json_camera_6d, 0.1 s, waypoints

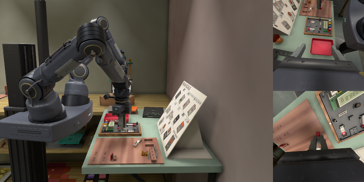R -69 176 1063, 0 98 19, 39 -18 90, 13. L -95 13 1403, 2 83 -56, -100 0 -3, 90. Base. Camera 443, 1 -98 -19
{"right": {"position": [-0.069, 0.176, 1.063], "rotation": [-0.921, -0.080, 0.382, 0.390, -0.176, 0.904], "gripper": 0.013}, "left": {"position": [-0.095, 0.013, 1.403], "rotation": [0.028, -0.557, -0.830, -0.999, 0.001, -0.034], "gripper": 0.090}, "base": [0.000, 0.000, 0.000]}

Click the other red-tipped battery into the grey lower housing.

{"right": {"position": [-0.061, 0.166, 1.082], "rotation": [-0.578, -0.160, 0.801, 0.816, -0.105, 0.568], "gripper": 0.000}, "left": {"position": [-0.095, 0.013, 1.403], "rotation": [0.033, -0.552, -0.833, -0.999, -0.003, -0.038], "gripper": 0.090}, "base": [0.000, 0.000, 0.000]}
